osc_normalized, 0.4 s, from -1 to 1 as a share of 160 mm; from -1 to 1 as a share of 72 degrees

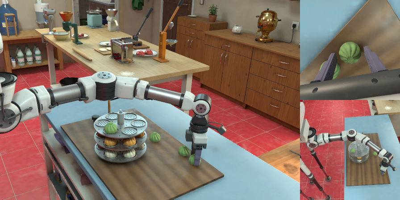R 845 -270 37, -1 1 -100, -61 -79 0, 60. Base. Camera 68 -922 706, 58 71 -40, 78 -62 4

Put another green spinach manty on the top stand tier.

[-0.005, 0.002, -0.015, 0.000, 0.001, -0.007, 0.20, 0.000, 0.000, 0.000]
